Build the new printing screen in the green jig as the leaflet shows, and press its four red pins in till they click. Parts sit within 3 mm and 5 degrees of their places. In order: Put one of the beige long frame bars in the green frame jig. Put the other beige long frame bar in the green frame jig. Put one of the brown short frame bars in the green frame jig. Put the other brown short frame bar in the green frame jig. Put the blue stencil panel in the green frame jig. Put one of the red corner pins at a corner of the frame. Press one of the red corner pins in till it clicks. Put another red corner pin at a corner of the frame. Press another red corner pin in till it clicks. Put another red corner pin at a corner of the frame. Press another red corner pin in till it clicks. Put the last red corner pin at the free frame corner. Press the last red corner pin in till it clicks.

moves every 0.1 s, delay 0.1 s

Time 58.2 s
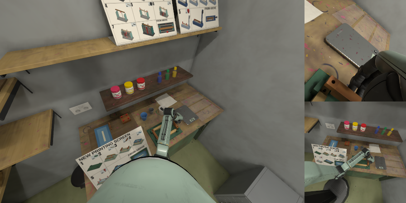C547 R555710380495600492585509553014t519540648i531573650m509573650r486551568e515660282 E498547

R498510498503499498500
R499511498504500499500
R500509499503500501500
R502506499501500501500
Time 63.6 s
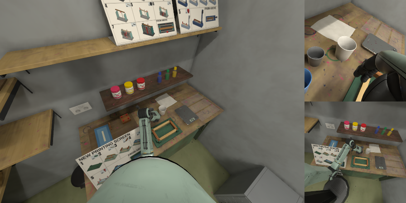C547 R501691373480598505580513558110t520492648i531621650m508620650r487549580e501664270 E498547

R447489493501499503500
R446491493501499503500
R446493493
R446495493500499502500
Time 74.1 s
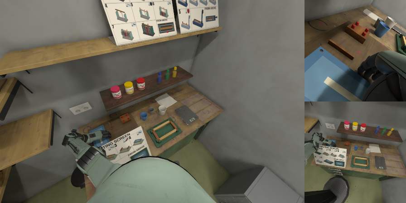C547 R388723343496600508582499558115t519478642i527635643m505636644r484638639e437631280 E498547

Rt500502502i500498502m500497502r500497502
Rt500506504i500494504m500494504r500494504
Rt500510506i500491506m500491506r500491506
Rt500511505i500489505m500489504r500489505
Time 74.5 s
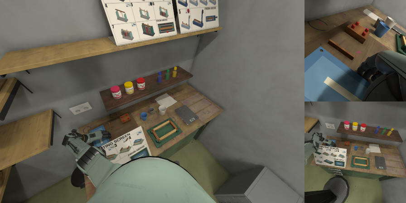C547 R388723343496600508582499558115t519478643i527634644m505634645r484635640e437632280 E498547

Rt500511504i500488504m500488503r500489503
Rt500503501i500499500m500493501r500495501
Rt500501501m500501500
Rt500510503i500498501m500499500r500498501
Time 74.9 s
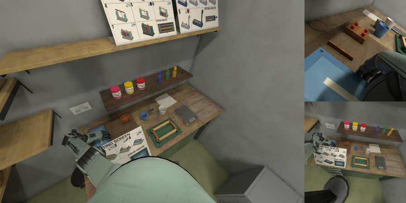C547 R388722344497600508582498558115t519485646i527626648m505626649r484625645e437631280 E498547

Rt500518504i500492503m500497501r500497501
Rt500522504i500489503m500495500
Rt500520504m500494501
Rt500521506i500487504m500492502r500496501
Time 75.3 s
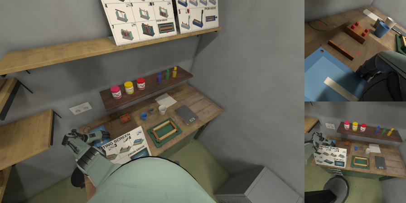C547 R388722344496600508582499558115t519487646i527627648m505627649r484626645e437632281 E498547

R501503500
hold
hold
R500501500
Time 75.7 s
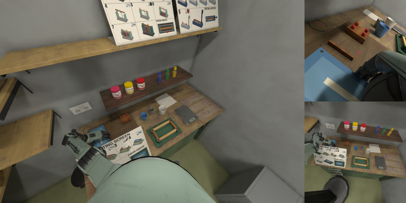C547 R388722344496600508582499558115t519486647i527626649m505626650r484625645e437632280 E498547

R499498501
R498495502
R498492502
R498492501m500494500
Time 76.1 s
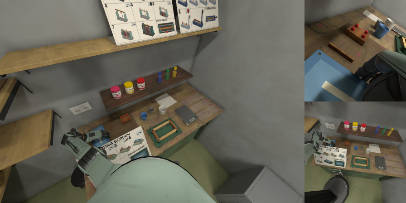C547 R387719344496600508582499558104t518497650i527619651m505621651r484623646e437632280 E498547

R498493501t501509501i499494501m500496499r500498500
R499495501t501507501i500496501
Ri500496500m500497500
Rt500482496i500510497m500502499r500501500
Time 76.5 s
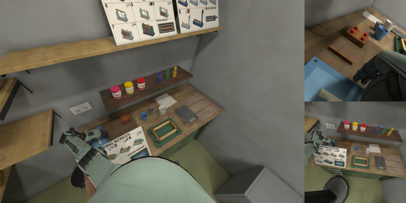C547 R387717344496600508582499558084t520511652i527611653m505616650r484621646e438633280 E498547

Rt499483496i500509497m500502500r500498500
Rt499486497i500509498m500501500
Rt500493498m500503500r500500499
R498501501500499501500t500493499i500504500m500506500r500505500
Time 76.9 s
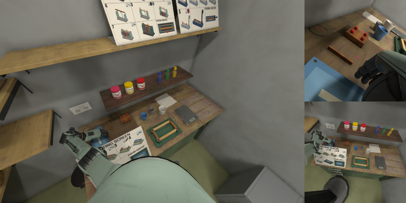C547 R387717344496600508582499558103t519496649i527619650m505618650r484619646e438633280 E498547

R496502503501498501500t500490498i500507498m500510499r500509499
R496502504501497501500t500489496i500509496m500511497r500511497
R495502504501496502500t500489494i500514493m500511495r500511495
R494502505501497502500t500487493i500514493m500511494r500509494
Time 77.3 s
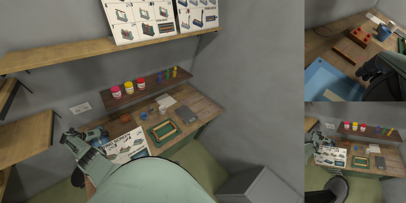C547 R385718346494599509579499561115t519485646i527625649m505629648r484629644e437632280 E498547

R494503505501497502500t497491495i500512493m500509495r500508495
R494502504500497502500t499495497i500505496
R495503504500497502500t501499499i500504496
R496501504501497501500t501499499m500500499
